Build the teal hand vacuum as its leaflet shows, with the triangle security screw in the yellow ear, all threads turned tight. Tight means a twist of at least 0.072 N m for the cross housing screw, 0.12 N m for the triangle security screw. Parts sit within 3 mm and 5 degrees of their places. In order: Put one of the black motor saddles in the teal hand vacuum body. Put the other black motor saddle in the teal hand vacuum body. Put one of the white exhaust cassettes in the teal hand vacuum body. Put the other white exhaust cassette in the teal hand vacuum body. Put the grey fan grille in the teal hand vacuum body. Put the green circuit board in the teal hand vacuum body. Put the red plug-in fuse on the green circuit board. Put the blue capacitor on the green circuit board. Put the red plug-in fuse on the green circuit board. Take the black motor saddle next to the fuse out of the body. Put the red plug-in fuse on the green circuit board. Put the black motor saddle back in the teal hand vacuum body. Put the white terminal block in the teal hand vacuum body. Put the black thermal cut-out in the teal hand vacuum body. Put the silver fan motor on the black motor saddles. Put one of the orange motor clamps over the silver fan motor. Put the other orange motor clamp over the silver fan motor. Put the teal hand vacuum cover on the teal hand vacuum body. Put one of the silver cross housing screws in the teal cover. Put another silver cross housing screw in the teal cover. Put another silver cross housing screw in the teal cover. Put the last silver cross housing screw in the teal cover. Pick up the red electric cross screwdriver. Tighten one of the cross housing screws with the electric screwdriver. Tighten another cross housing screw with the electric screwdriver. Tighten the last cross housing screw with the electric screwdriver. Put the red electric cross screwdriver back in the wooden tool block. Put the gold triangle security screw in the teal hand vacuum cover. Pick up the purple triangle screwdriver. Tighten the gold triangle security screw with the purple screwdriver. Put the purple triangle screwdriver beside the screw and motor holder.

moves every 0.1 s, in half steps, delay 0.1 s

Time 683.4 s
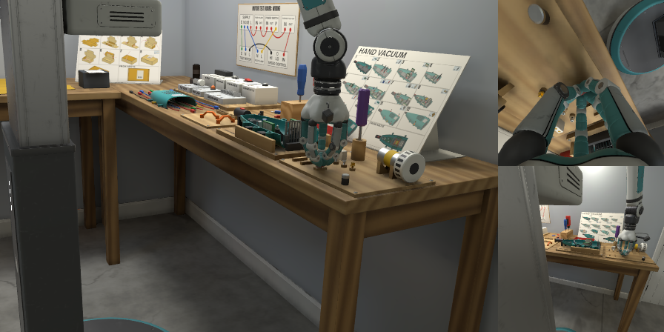C516 R544577535500600501449499586005t500493646i511494646m507511647r494510646l488495646e494426542

hold
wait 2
R497506498506500506500
R498506496513500510500i486509490m491482488
R498506496517500510500
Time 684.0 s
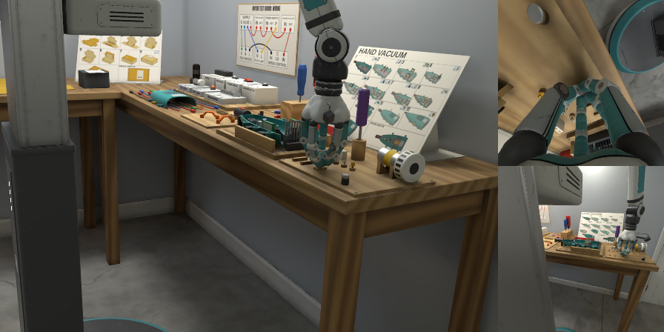C516 R544577535497600505450494586005t500494646i512494646m507511647r494510646l488495646e494427541

R497506498517500510500
R497506498517500510500
R496506500517500510500
R496506500517500510500
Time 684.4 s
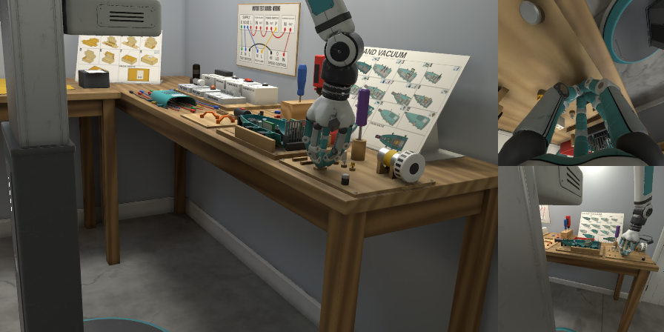C516 R544577534490598517450480584005t500494646i511494646m507511647r494510646l488495646e495431537

R496506500515500509500t500509494i486510490m490482487r507483489l517508488
R494506501510500506500
hold
hold
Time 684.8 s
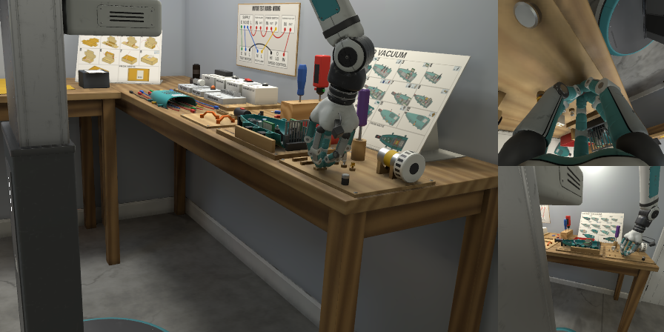C516 R544577534486596524451472583005t500494645i511494646m507511647r494510646l488495646e496434534

R493506503t500513491i481513485m487477481r510478484l522510484
R493508503t500526480i466517467m478465462r520466465l537515465
Rt500536464i456519443m472458437r527459440l546518441
Ri455517442m472458437r526459440l546518441
